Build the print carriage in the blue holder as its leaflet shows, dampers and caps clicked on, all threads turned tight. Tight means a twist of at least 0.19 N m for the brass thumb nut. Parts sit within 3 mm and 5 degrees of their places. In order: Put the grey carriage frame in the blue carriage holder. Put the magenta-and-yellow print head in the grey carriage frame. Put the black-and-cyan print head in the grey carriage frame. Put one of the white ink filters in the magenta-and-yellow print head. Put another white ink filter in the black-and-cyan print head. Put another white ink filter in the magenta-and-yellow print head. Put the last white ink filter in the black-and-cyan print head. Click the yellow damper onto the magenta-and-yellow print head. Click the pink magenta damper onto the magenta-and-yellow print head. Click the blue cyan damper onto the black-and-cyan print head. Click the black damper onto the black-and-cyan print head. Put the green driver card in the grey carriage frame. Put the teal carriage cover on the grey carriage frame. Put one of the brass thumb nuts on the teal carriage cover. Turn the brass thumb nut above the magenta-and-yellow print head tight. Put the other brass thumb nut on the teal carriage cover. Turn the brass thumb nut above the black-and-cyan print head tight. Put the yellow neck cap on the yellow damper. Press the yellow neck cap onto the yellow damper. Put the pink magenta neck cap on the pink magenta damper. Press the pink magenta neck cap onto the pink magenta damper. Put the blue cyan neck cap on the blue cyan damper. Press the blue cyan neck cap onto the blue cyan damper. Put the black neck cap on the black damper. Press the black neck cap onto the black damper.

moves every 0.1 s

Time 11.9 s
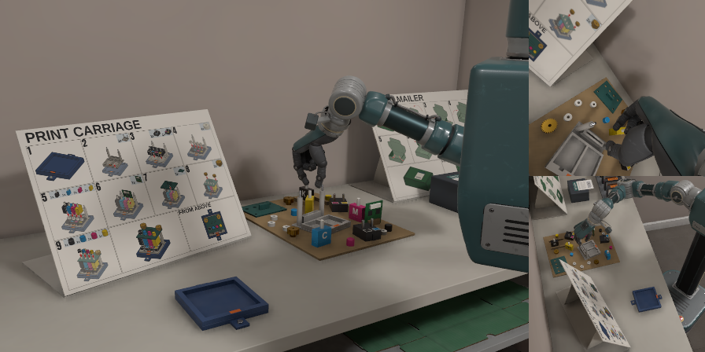C515 R530584550514599507428505570006t515532623i516561624m506544574r490540566l478539559e618560515

R499516498502501496500m500499500
R499515498502501497500m500500501r500500501
R499513498502501497500
R499512499502501497500
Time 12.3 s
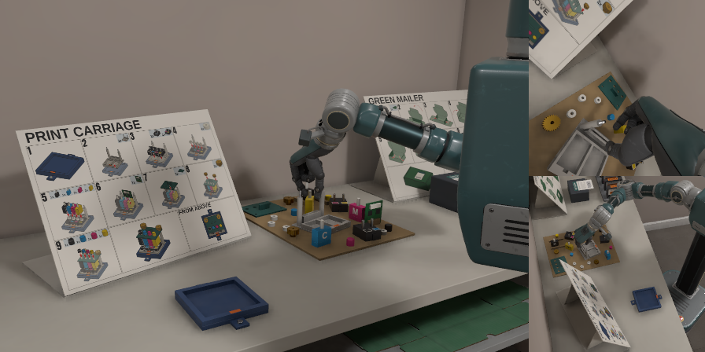C515 R529590550519598510430507571011t515529624i515565625m506544575r490540566l479539560e616562514

R499511499502501497500m500500499
R499510498
R500508498501500498500
R500507499
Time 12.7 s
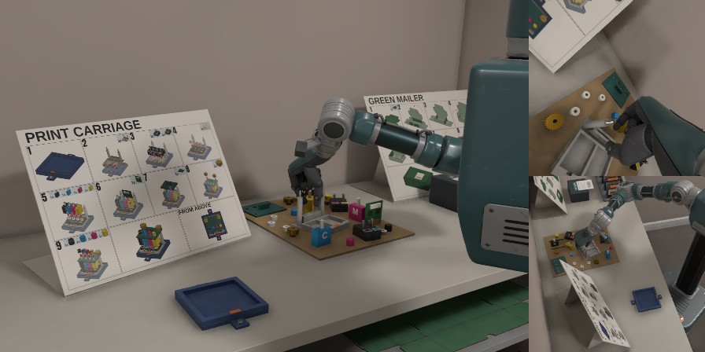C515 R529594550523597511430508571011t515528624i515565625m506544574r490540566l479539560e615563514

R500505499
R500504499
R501503499
R501502499
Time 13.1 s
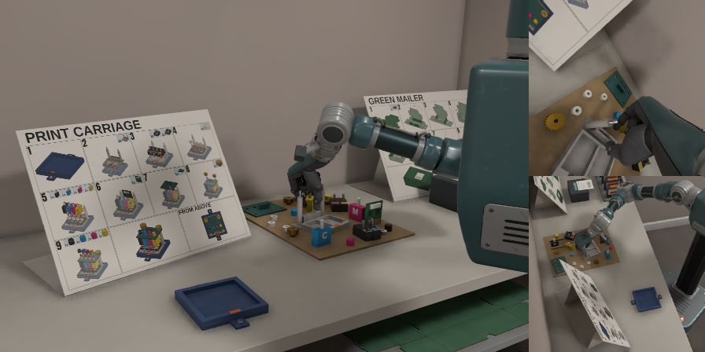C515 R529596550523597511430508571011t515528624i515565625m506544574r490540566l479539560e615564513

R500501498
R500501498
hold
R501499499
hold
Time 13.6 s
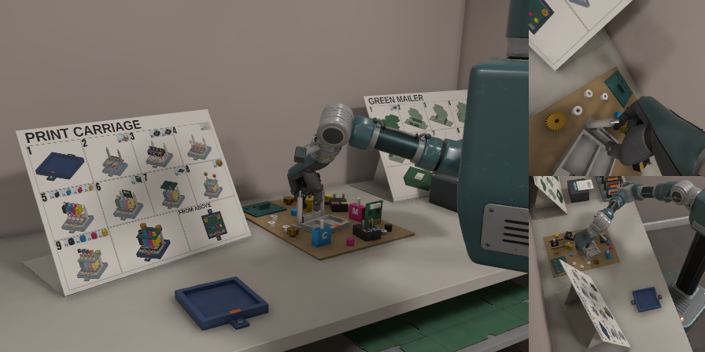C515 R529597550523597511430508571011t515528624i515565625m506544574r490540566l479539560e615565513

hold
hold
R500503498
R500507498500501500500
R500510498
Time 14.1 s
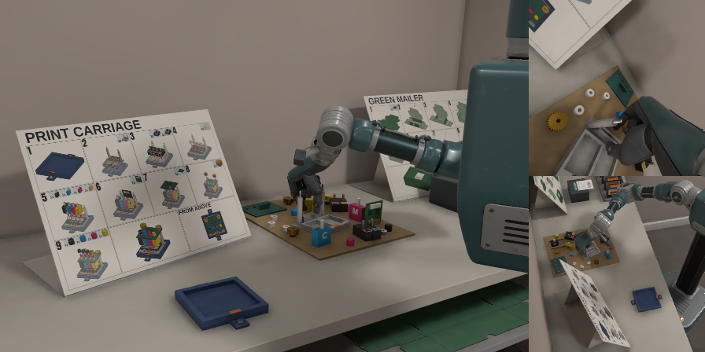C515 R529599550523597511431509572011t515528624i515565625m506544574r490540566l479539560e615565513

R500509499
R501506499
R501503499
R500501499
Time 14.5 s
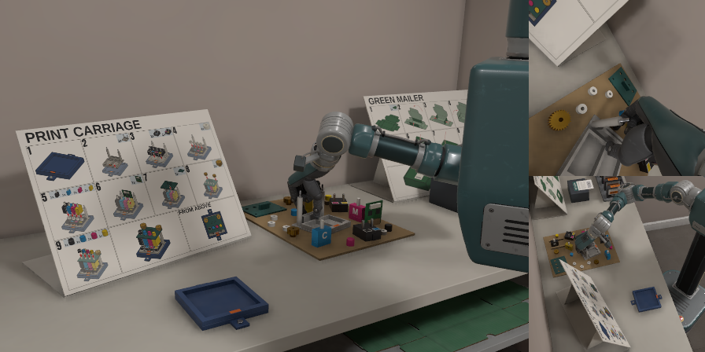C515 R529601550523597511431508572011t515528624i515565625m506544574r490540566l479539560e615566512

hold
hold
hold
Rt500506500i500495500
hold
